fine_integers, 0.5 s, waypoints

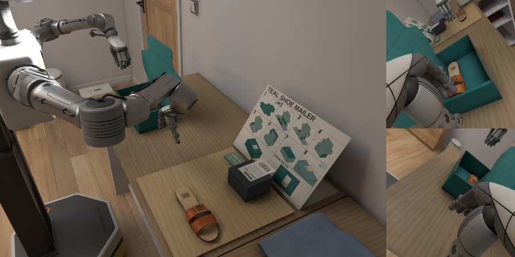R 497 -325 150, 1 0 -100, -6 100 0, 104, tips 9 -10 133, 25 108 136, 6 113 136, -11 113 132. L 487 286 196, 2 -9 -100, -26 96 -9, 35, tips 14 -25 134, 25 -76 135, 6 -77 135, -11 -77 131. Base. Camera 143 -1246 857, 37 73 -57, 89 -45 0
49703,-32535,14994,-935,31345,28,10370,876,-1004,13295,2496,10767,13627,627,11285,13550,-1148,11332,13156,48697,28608,19569,-4072,31026,-1372,3497,1445,-2522,13363,2464,-7614,13487,623,-7664,13513,-1121,-7699,13085,0,0,0

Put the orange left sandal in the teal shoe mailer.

47455,-52114,13613,-655,31413,-77,10370,835,-1015,13340,2534,11209,13468,623,11300,13549,-1145,11346,13153,48717,28566,19602,-4071,31027,-1377,3503,1454,-2565,13359,2465,-7617,13485,618,-7597,13528,-1118,-7702,13081,-5,7,-3
